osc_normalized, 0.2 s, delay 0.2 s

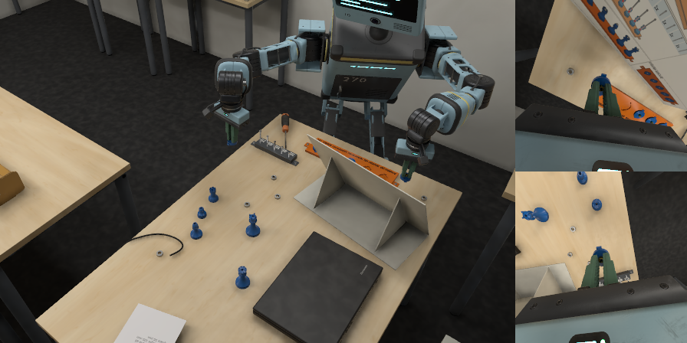R 623 -484 966, 0 -1 -100, -59 -81 1, 9. L 633 96 873, 0 0 -100, -16 -99 0, 9. Base. Camera 1752 -289 1898, -72 -7 -69, -10 99 0

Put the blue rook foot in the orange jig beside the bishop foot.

[0.000, 0.000, 0.000, 0.000, 0.000, 0.000, 1.00, 0.000, 0.000, 0.000, 0.000, 0.000, 0.000, 1.00, 0.049, 0.070, -0.006]
